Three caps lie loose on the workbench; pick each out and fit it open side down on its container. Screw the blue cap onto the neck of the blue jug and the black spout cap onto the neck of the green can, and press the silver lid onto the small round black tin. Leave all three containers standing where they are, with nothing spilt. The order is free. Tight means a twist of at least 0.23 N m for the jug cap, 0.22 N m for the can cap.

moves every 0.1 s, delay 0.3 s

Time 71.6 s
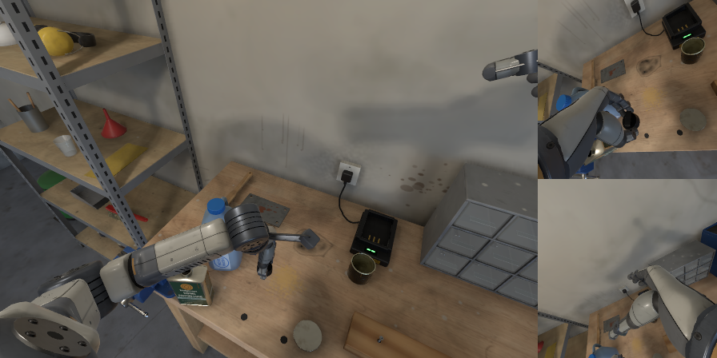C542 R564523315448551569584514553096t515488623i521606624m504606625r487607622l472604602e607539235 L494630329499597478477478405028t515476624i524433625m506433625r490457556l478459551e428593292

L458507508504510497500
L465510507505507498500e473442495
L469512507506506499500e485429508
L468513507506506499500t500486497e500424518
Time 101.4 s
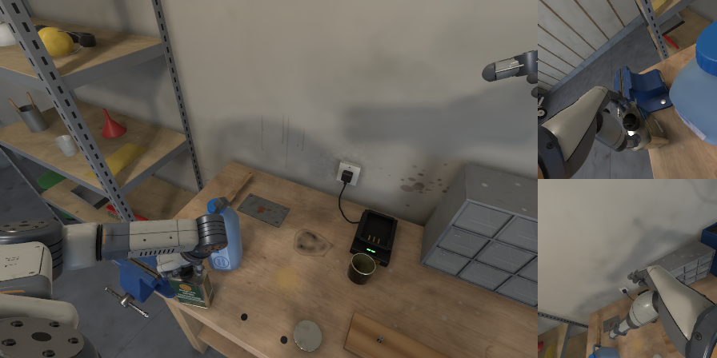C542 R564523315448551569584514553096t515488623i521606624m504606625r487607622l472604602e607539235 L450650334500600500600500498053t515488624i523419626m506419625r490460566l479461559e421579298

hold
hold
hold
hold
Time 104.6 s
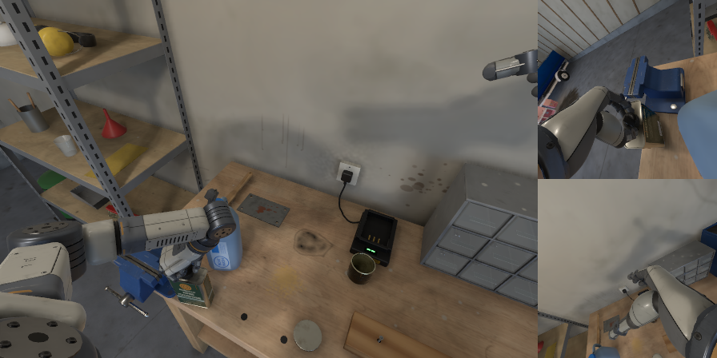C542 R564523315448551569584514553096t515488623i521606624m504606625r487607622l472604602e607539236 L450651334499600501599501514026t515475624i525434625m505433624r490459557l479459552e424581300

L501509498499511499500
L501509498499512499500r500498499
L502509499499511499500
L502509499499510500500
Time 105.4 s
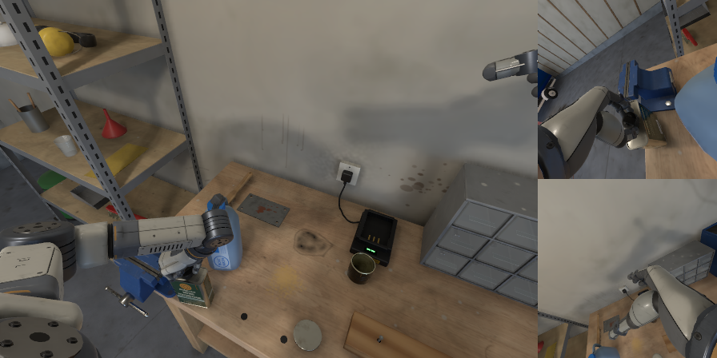C542 R564523315448551569584514553096t515488623i521606624m504606625r487607622l472604602e607539236 L450651334499600501600501493026t518475624i524433625m505434624r490457556l478459551e422580299

L501509499499511499500
L502509500499512499500
L502509499499512499500
L502509499499510500500
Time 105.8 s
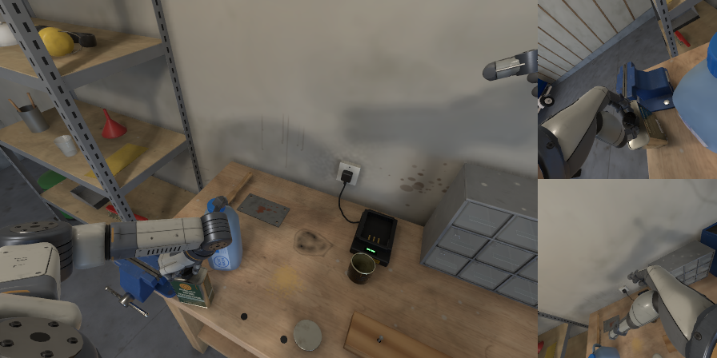C542 R564523315448551569584514553096t515488623i521606624m504606625r487607622l472604602e607539236 L450651334499600501599501485026t519475624i524433625m505435624r490457556l478459551e421578299

L502509499498507500500
hold
L502509499499501499500
hold
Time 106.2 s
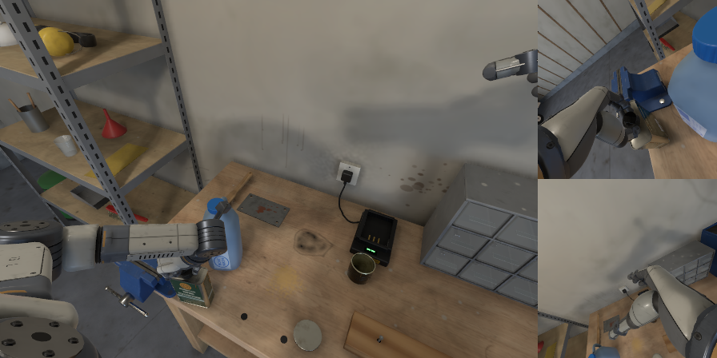C542 R564523315448551569584514553096t515488623i521606624m504606625r487607622l472604602e607539236 L450651334499600501596501471025t521474624i523433625m504435624r490457556l478459551e419577298

hold
L501509498499505499500
L501509498499509499500
L501510498498511500500
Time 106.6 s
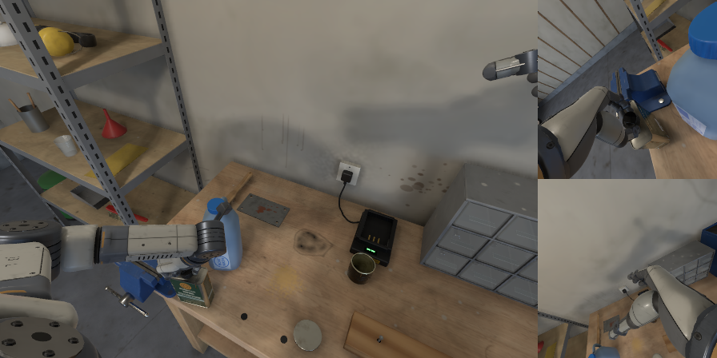C542 R564523315448551569584514553096t515488623i521606624m504606625r487607622l472604602e607539236 L450651334499600501596501471025t521474624i523433625m504435624r490457556l478459551e419577298

L501510498498512500500
L501510498498513499500
L501510498498513499500
hold
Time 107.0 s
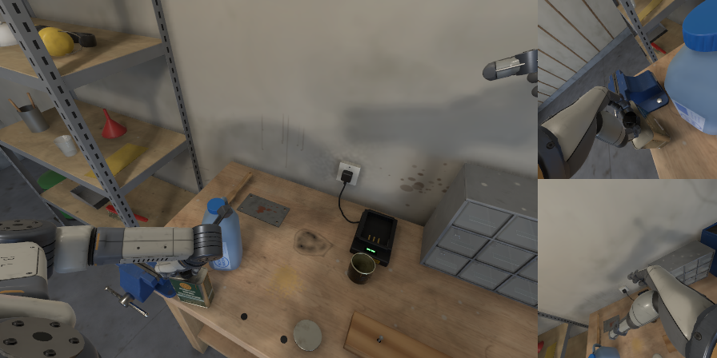C542 R564523315448551569584514553096t515488623i521606624m504606625r487607622l472604602e607539236 L449651334499600501591501458025t523474624i523433625m504436623r490457556l478459551e417575297

hold
L502510498498497499500
L502509498498492499500
L502508498498490500500
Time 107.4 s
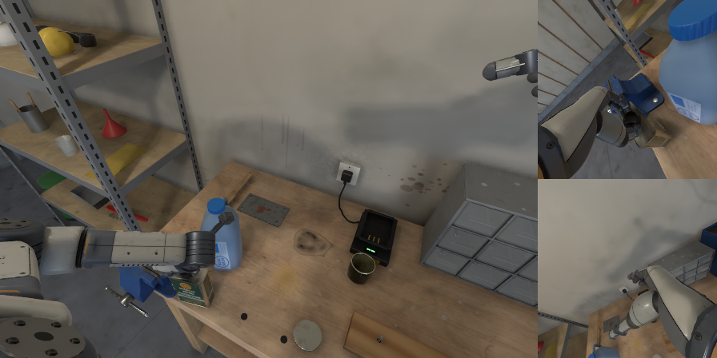C542 R564523315448551569584514553096t515488623i521606624m504606625r487607622l472604602e607539236 L449651334499600501586501449024t525474624i523433625m504437623r490457556l478459551e415574296

L501506498498490500500
L500504499499490500500
L500503499499491500500
L499501499499492500500t499469489
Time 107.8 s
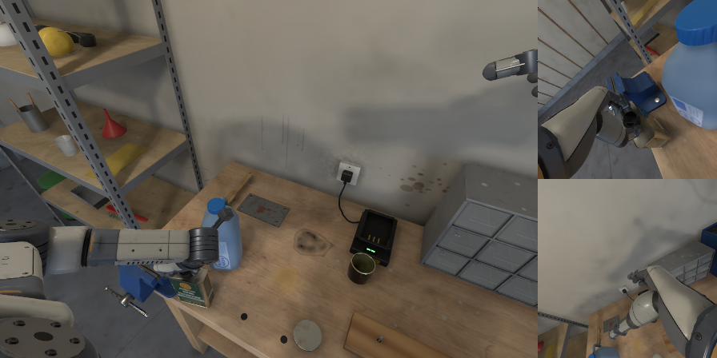C542 R564523315448551569584514553096t515488623i521606624m504606625r487607622l472604602e607539236 L449651334499600501592501460025t522474624i524433625m505436624r490457556l478459551e417576297

L499500499499492500500e503499503
L499500499499492500500
L500500500500492500500
L500500500500494500500t502469488
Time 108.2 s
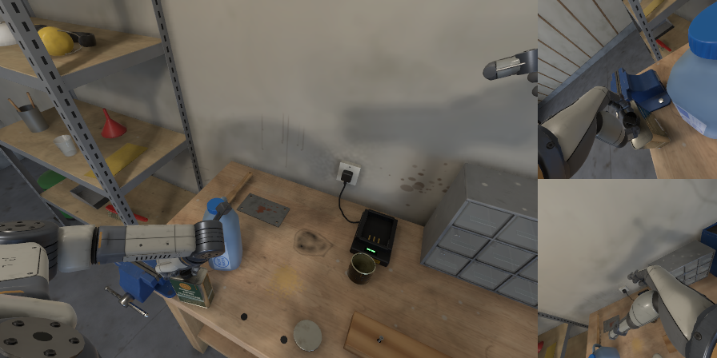C542 R564523315448551569584514553096t515488623i521606624m504606625r487607622l472604602e607539235 L449651333500600500596500473026t520475624i524433626m505435624r490457556l478459551e419577297

hold
hold
hold
hold
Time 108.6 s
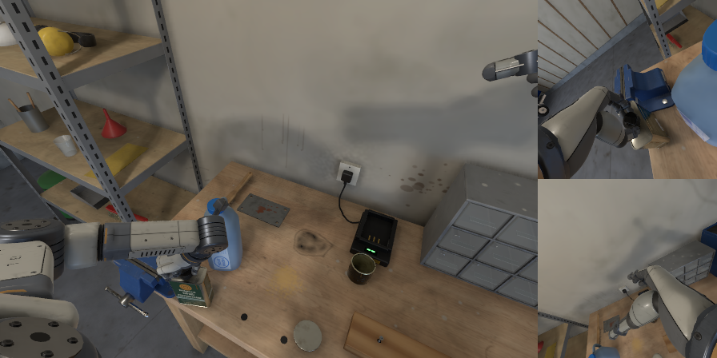C542 R564523315448551569584514553096t515488623i521606624m504606625r487607622l472604602e607539235 L449651333500600500598500481026t520475624i524433626m505435624r490457556l478459551e420577298

hold
Lt502469489
hold
hold
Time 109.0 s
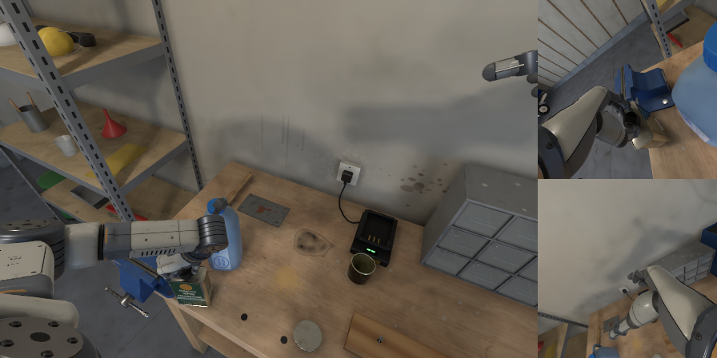C542 R564523315448551569584514553096t515488623i521606624m504606625r487607622l472604602e607539235 L449651333500600500598500481025t521474624i524433626m505435624r490457556l478459551e420577298

L500500500
hold
Lt500480494i498513497m501508497
Lt499495499i500503499m500502499
